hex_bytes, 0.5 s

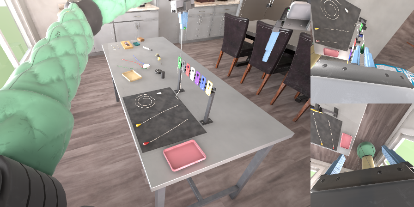R 341 170 377, 0 100 0, 84 0 -54, 110. L 148 216 925, 15 99 -2, 85 -11 51, 12. Camera 657, 0 62 78, 100 0 0

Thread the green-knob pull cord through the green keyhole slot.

80080080080080080000080A7FC84D800800800EB4
